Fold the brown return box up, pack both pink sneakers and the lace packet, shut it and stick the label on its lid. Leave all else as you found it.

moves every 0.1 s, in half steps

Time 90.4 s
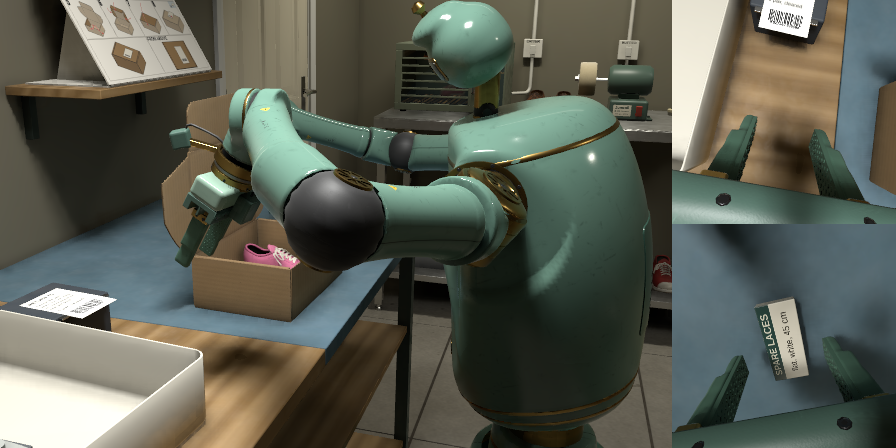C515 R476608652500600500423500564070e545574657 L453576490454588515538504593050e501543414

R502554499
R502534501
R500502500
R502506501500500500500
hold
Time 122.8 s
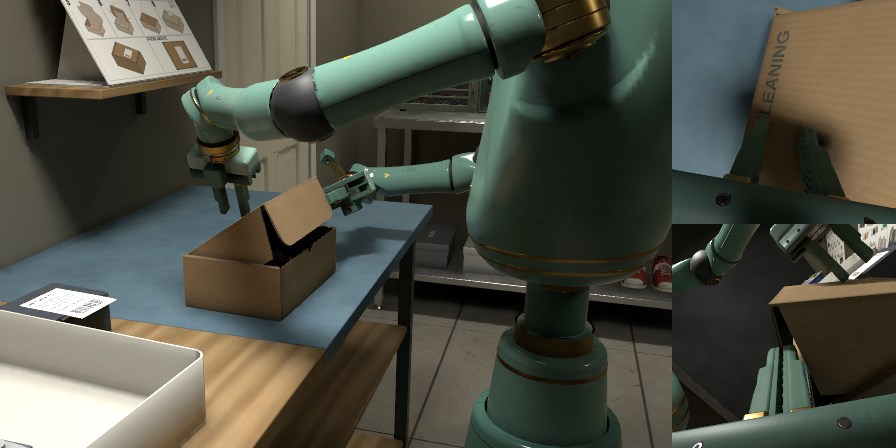C515 R498580584463493407414541531002e585567611 L459581566509591541594505467029e494525483

R496530501514502541500 L509516496
R499528498510502532500 L509516496
R501524498508502525500 L509516498
R503522497506500518500 L508514500
R503518497 L508512500
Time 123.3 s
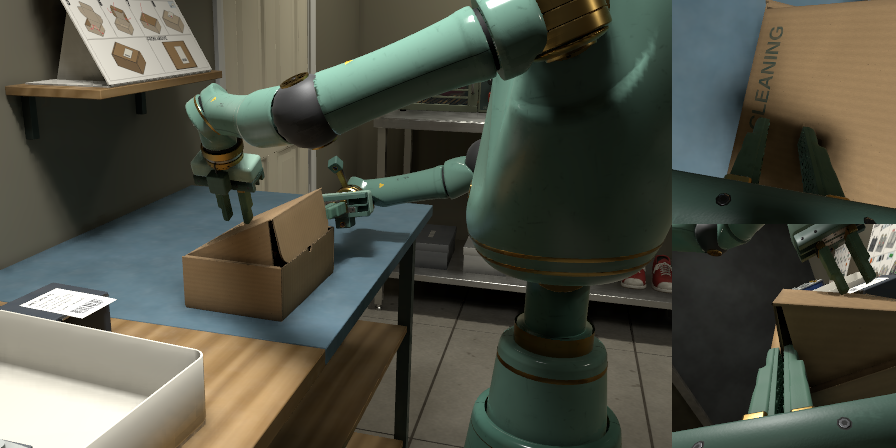C515 R498587584465492407407515534003e580567609 L460584565509591541594505467028e494527481

R507524496 L506514500
R508526494503500495500 L506514502
R510526494503500490500 L506514502
R509522496504498491500
hold
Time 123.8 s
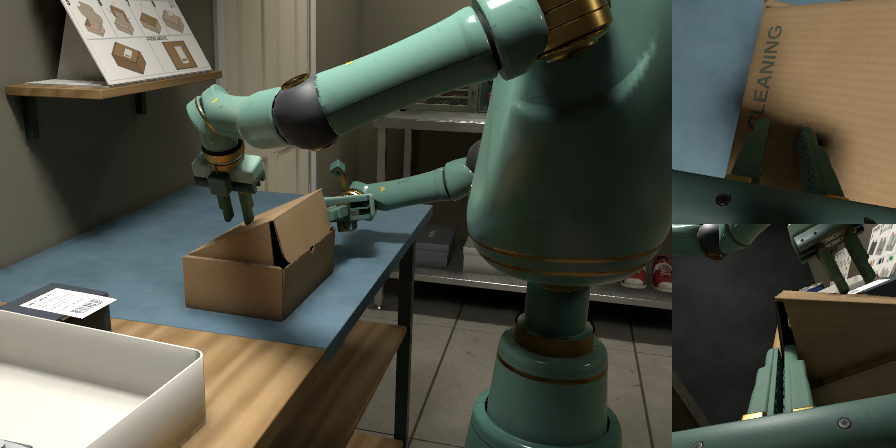C515 R499588584464490407408517534004e581568608 L460584564509591541594505467028e494527481

R505518497505498497500
hold
hold
R502508499505498495500 L502506501499500496500
R500498500 L499502502498500493500
R496496501506500502500 L499502502
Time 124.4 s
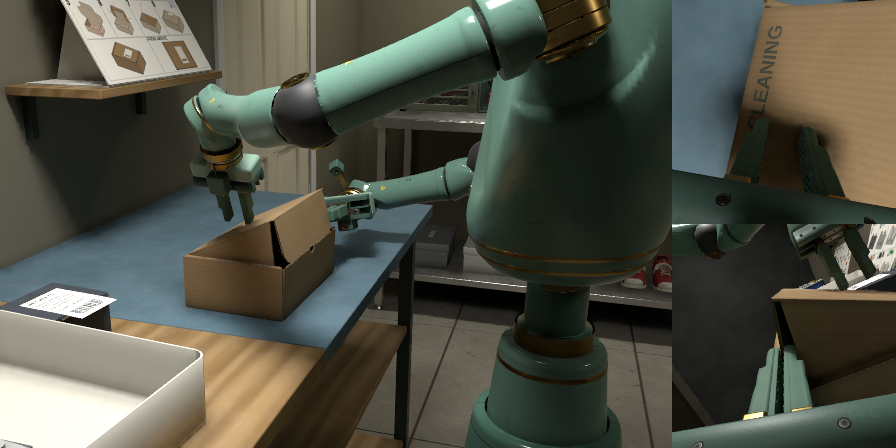C515 R499588584464492407408520534003e582568608 L460584565512591540594502467029e494527482

R494496500506500510500
R494498500505500514500 L500504500
R493498502504500516500
hold
R496498499
